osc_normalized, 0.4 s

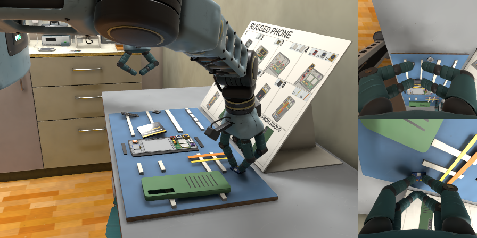R 571 -150 33, 21 11 -97, -37 93 2, 9, tips 18 -10 131, 19 16 132, -19 6 130, -19 -5 130. L 396 296 116, 0 -19 -98, 100 1 0, 12, tips 19 14 109, 19 -14 109, -19 -14 109, -19 14 109. Base. Camera 264 -749 384, 23 90 -36, 97 -24 2

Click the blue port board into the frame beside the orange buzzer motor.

[-0.055, 0.037, 0.161, -0.001, 0.004, -0.027, 1.00, 0.000, 0.000, 0.000, 0.000, 0.000, 0.000, 0.000, 0.000, 0.000, 0.000, 0.000, 0.000, 0.002, 0.000, -0.001, 0.000, 0.000, 0.000, 0.79, 0.000, 0.000, 0.000, 0.000, 0.000, 0.000, 0.000, 0.000, 0.000, 0.000, 0.000, 0.000, 0.000, 0.000, 0.000]
